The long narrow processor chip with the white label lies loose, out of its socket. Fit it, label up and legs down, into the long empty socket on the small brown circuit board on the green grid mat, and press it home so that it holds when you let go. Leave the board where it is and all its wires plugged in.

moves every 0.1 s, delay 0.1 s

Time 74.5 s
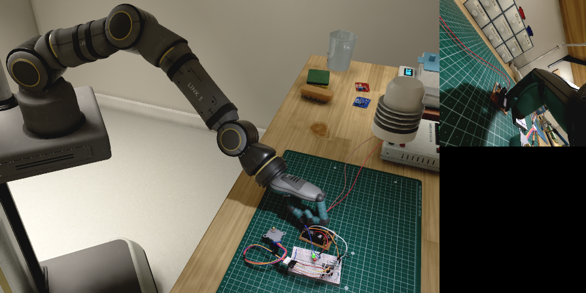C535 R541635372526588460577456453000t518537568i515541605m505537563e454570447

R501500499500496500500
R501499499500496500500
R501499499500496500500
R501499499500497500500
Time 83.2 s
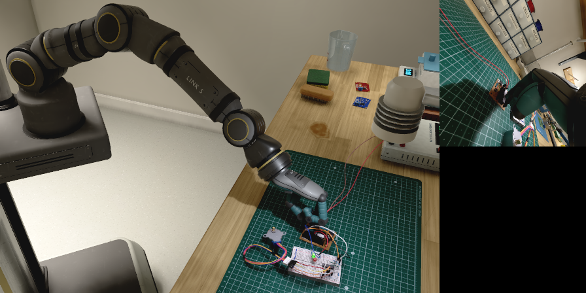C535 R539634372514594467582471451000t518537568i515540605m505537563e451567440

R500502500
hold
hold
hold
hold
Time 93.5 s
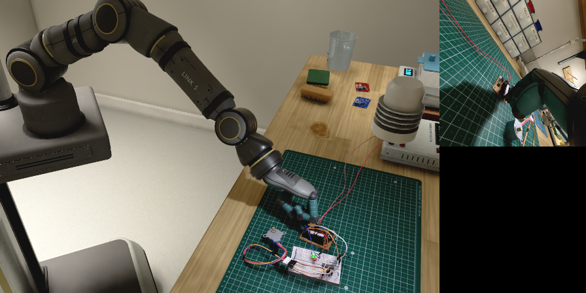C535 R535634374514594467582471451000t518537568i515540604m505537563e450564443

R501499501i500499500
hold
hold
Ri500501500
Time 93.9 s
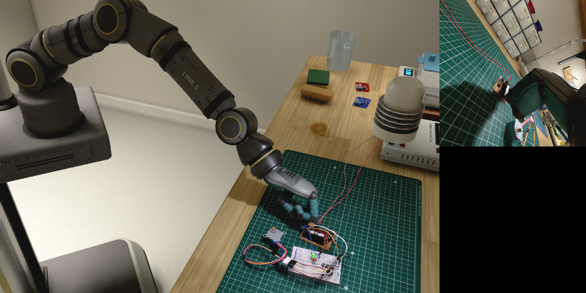C535 R536634374514594467582471451000t518537568i515539604m505537563e450564443

hold
hold
Ri500501501
Ri500501500
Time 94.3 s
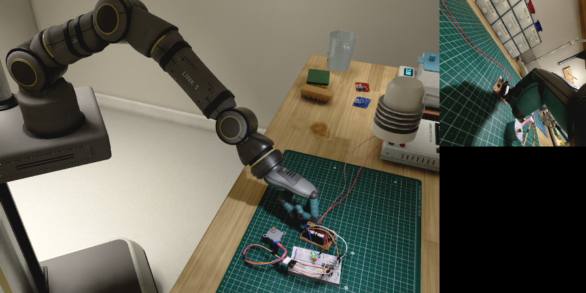C535 R536634374514594467582471451000t518537568i515538604m505537563e450564443

hold
Ri499502501
hold
hold
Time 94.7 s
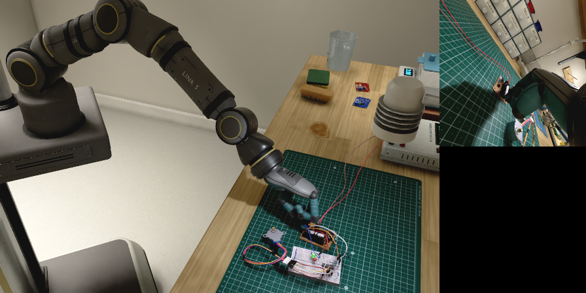C535 R536634374514594467582471451000t518537568i514541605m505537563e450564443

hold
Ri500499500
hold
hold
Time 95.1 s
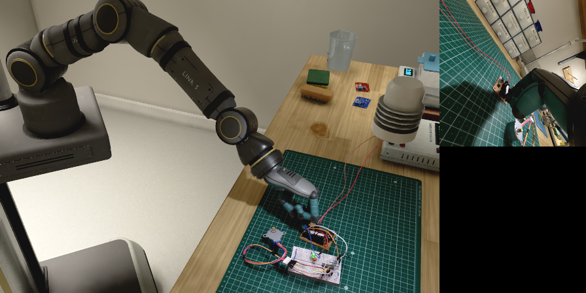C535 R536634374514594467582471451000t518537568i514540605m505537563e450564443

hold
R500499500
R500498500
R500497500
R500497499
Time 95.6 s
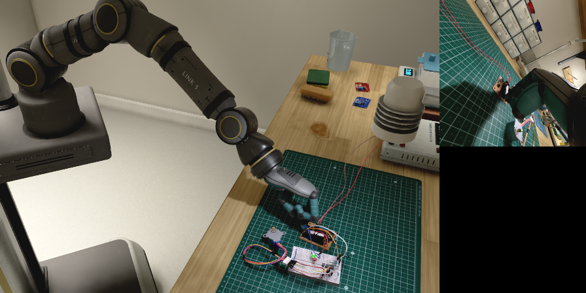C535 R536634374514594467582471451000t518537568i515539604m505537563e450563443

hold
hold
hold
hold
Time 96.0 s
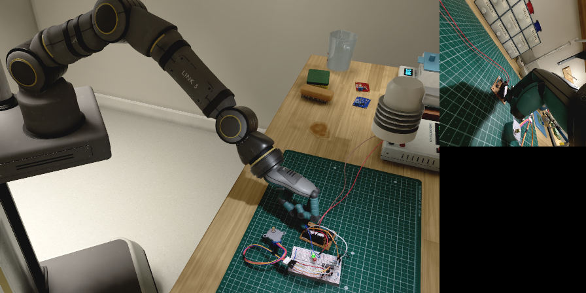C535 R536633374514594467582471451000t518537568i515539604m505537563e450563443

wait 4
R503499499
R504500497
R504500497
R503501498
hold
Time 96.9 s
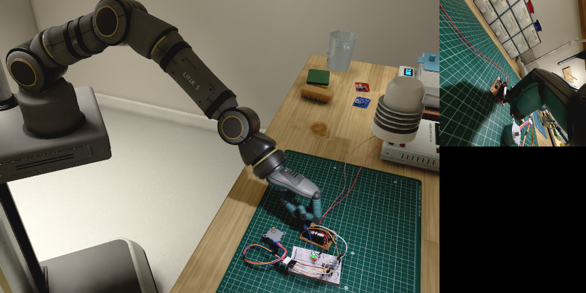C535 R537634373514594467582471451000t518537568i515539604m505537563e450565442

R501501500
R500501501
hold
hold
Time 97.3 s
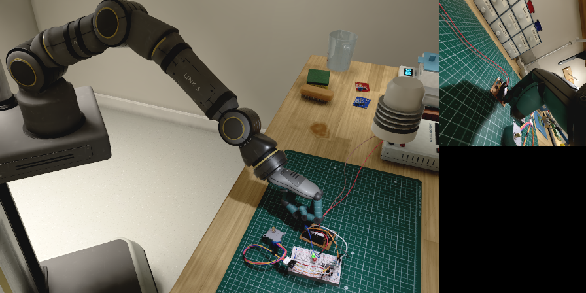C535 R537634373514594467582471451000t518537568i515539604m505537563e450565442

R501499501
R501499501
hold
R500500501
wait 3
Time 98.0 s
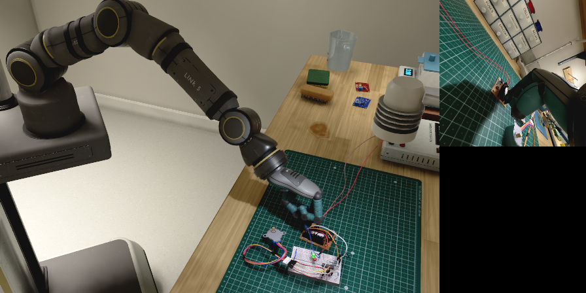C535 R537634373514594467582471451000t518537568i515539604m505537563e450565442

hold
R498499500
R497499500
hold
R498500500
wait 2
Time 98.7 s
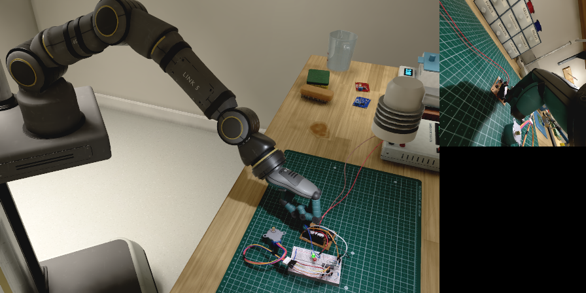C535 R536634373514594467582471451000t518537568i515539604m505537563e450564442

hold
R500500501
hold
R501500501
R501500501
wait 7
R499499499
R499500499
hold
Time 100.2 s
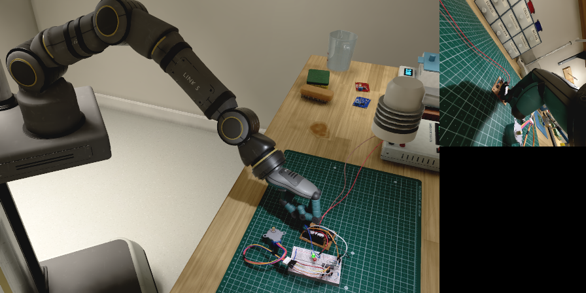C535 R536634374514594467582471451000t518537568i515539604m505537563e450564442

hold
hold
hold
R501500501
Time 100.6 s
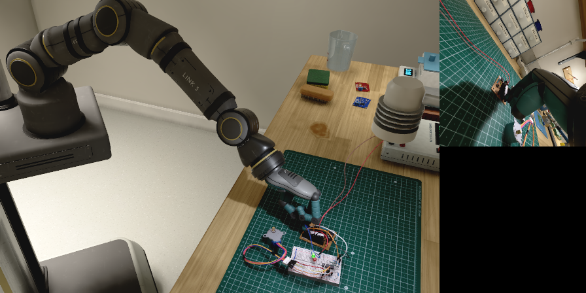C535 R536634373514594467582471451000t518537568i515539604m505537563e450564442

hold
hold
hold
hold
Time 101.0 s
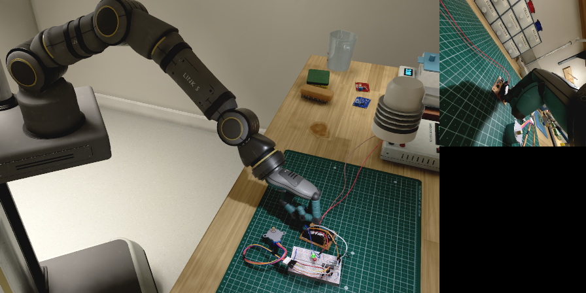C535 R536634373514594467582471451000t518537568i515539604m505537563e450564442

hold
hold
hold
hold
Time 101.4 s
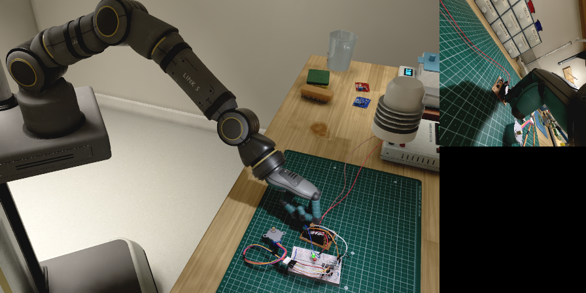C535 R536634373514594467582471451000t518537568i515539604m505537563e450564442

hold
hold
hold
hold
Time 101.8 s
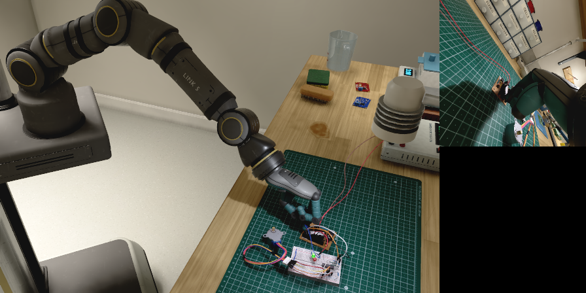C535 R536634373514594467582471451000t518537568i515539604m505537563e450564442

hold
hold
hold
hold
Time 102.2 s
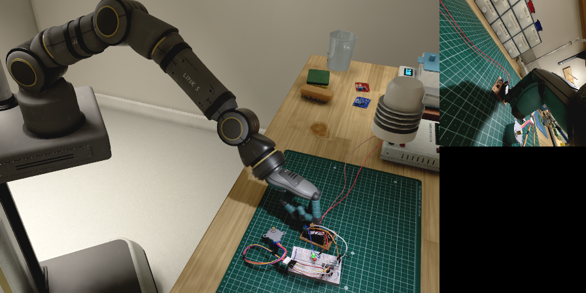C535 R536634373514594467582471451000t518537568i515539604m505537563e450564442

hold
hold
hold
hold
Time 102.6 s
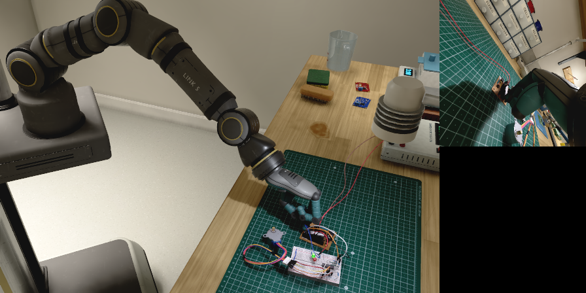C535 R536634373514594467582471451000t518537568i515539604m505537563e450564442

hold
hold
hold
hold
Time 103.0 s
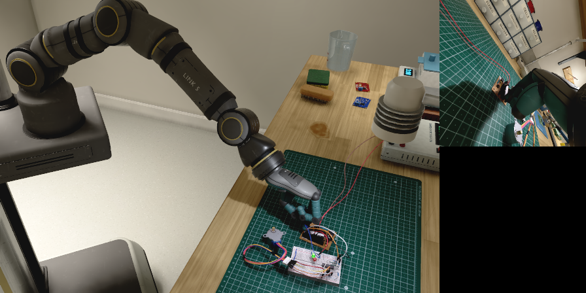C535 R536634373514594467582471451000t518537568i515539604m505537563e450564442

hold
hold
hold
hold
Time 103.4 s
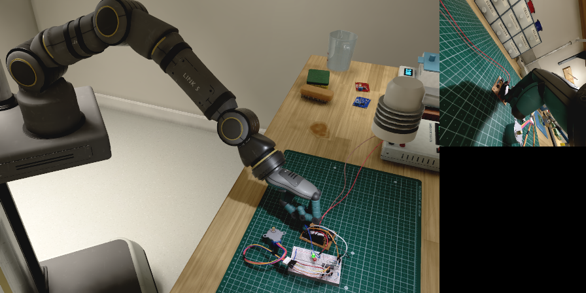C535 R536634373514594467582471451000t518537568i515539604m505537563e450564442

hold
hold
hold
R500499501
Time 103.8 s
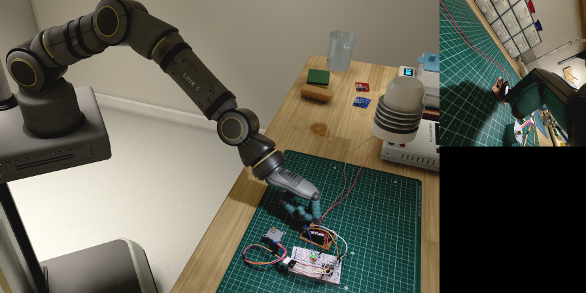C535 R536634373514594467582471451000t518537568i515539604m505537563e450564442

R500498501
R500498500499500498500
R499498500498500496500
R498499500496500492500
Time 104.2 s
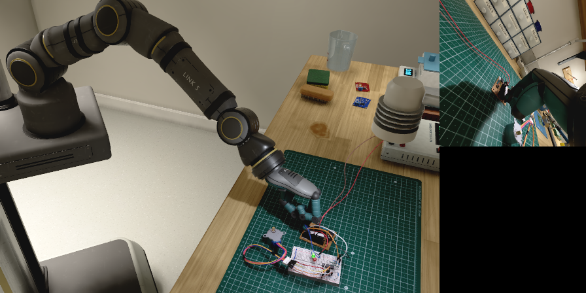C535 R536634374515593467582469451000t518537568i515539604m505537563e450564443

R498499501493500489500
R498501501492500487500
R498501501491500486500
R498501500493500489500
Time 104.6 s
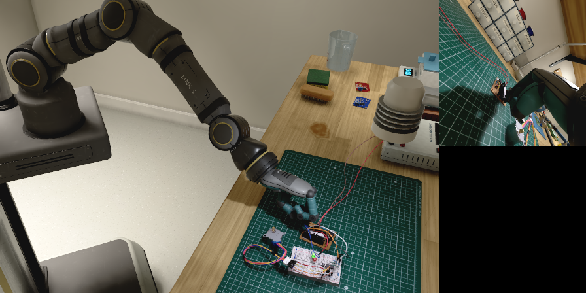C535 R536634374527588460577456454000t518537568i515539604m505537563e452565449

R499501500
R500501500498500496500
R500502500
hold
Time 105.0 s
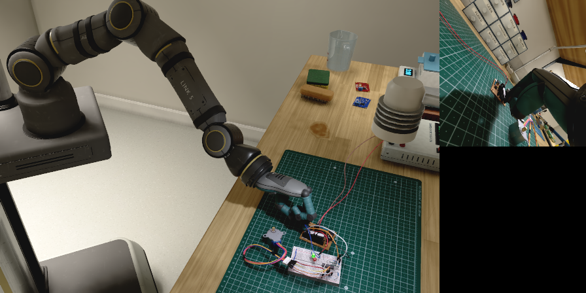C535 R536634373533584457574449456000t518537568i515539604m505537563e454567452

hold
hold
hold
hold
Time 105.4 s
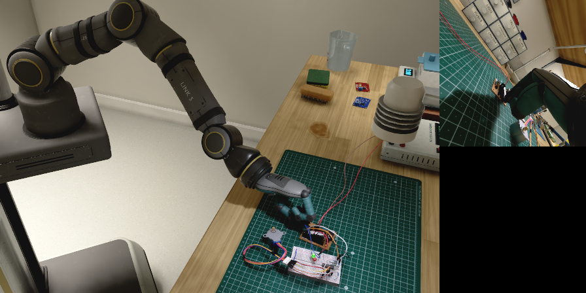C535 R536635373533584457574449456000t518537568i515539604m505537563e454568452

hold
hold
R500499501
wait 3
R501500501
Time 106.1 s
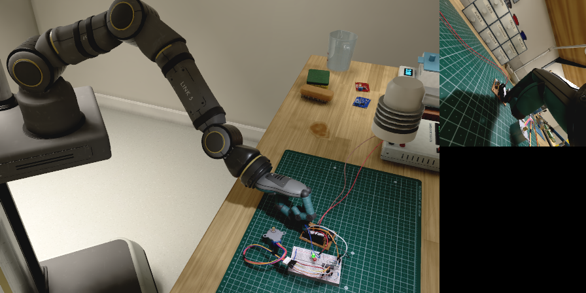C535 R536634374533584457574449456000t518537568i515539604m505537563e454567452

R501500502
hold
hold
R500499501
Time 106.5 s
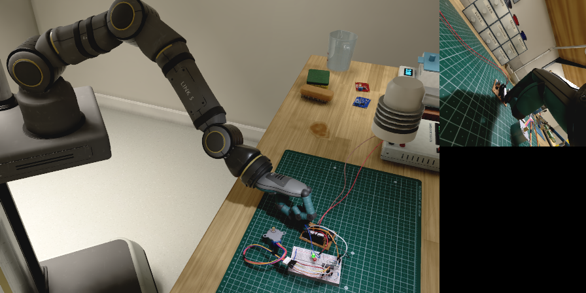C535 R536635374533584457574449456000t518537568i515539604m505537563e454568452

hold
hold
hold
hold
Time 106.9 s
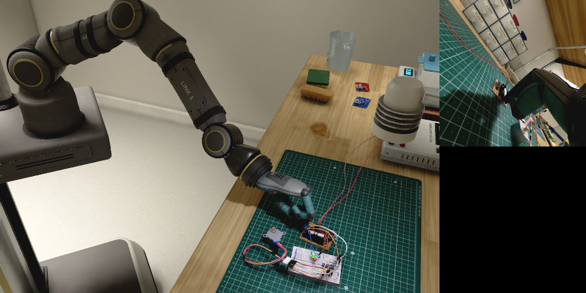C535 R536634374533584457574449456000t518537568i515539604m505537563e454567452

hold
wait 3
R501500501
hold
hold
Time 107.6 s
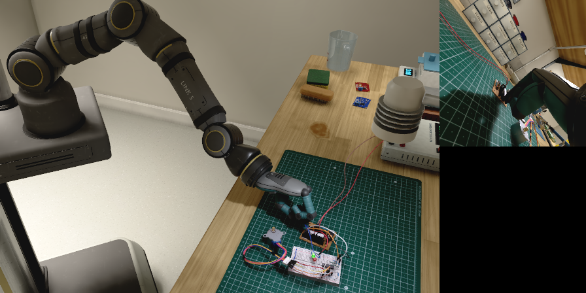C535 R536634374533584457574449456000t518537568i515539604m505537563e454568452

hold
hold
hold
hold
hold
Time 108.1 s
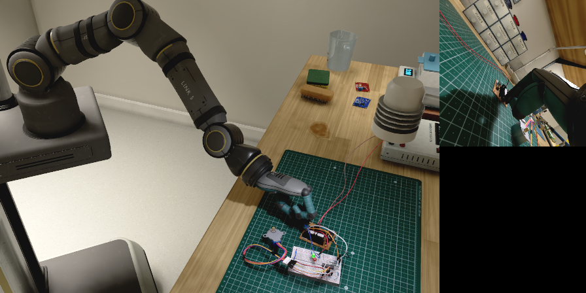C535 R536634374533584457574449456000t518537568i515539604m505537563e454568452

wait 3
R501500501
R501499501
hold
hold
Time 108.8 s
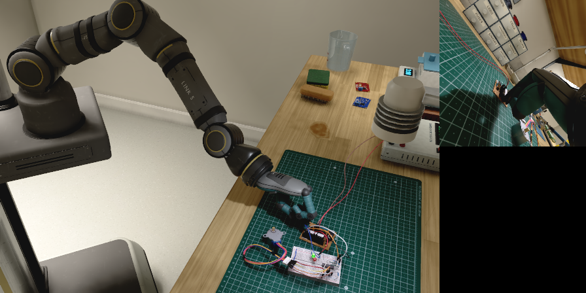C535 R537635375533584457574449456000t518537568i515539604m505537563e454568453

R500498500
hold
R500497500500500501500
R502498498503500505500
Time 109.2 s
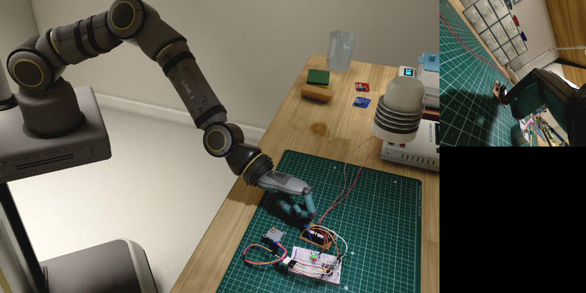C535 R537634374533584457574449456000t518537568i515539604m505537563e454567453

R504497496506501510500
R506497494508501514500
R508497493509500515500
R507497494507500513500
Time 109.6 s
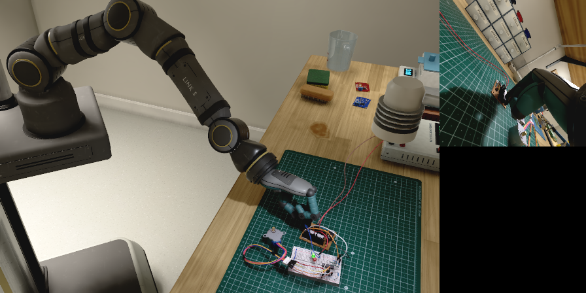C535 R538634374524589462578459453000t518537568i515539604m505537563e452566446

R505498495506500509500
R502499498503500505500
hold
hold
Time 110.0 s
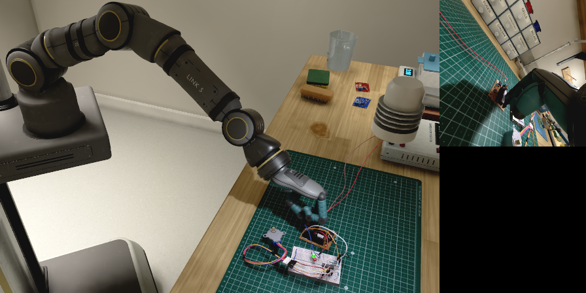C535 R539633372514593467582470451000t518537568i515539604m505537563e451567441

hold
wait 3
R497501503497500495500
R494502505493500489500
R492502507490500484500
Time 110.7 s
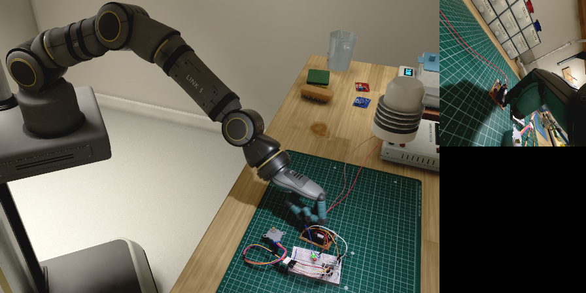C535 R538634373518592465581466452000t518537568i515539604m505537563e451566443

R491501506490500482500
R493500504492500487500
R496499502495500492500
hold
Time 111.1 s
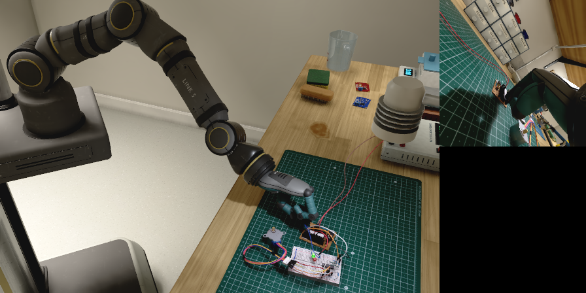C535 R536634374532584457574450456000t518537568i515539604m505537563e454568453

R500501500
hold
hold
R500500500
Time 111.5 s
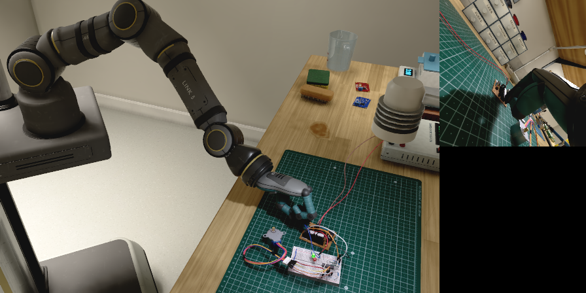C535 R536634374533584456574449456000t518537568i515539604m505537563e454568453

hold
hold
hold
hold
